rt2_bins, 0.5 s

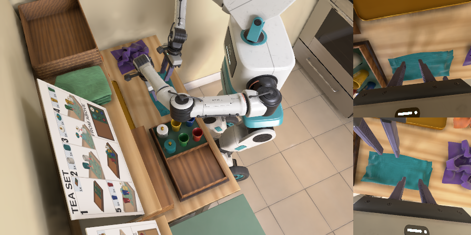R 409 -137 63, 26 10 -96, 34 -94 0, 43. L 463 -20 60, -17 -5 -98, 34 -94 -1, 45. Base. Camera 435 778 1230, -5 -49 -87, -100 6 3

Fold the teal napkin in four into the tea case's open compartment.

0 107 161 119 129 123 128 168 134 109 119 125 134 128 164 128 128 128
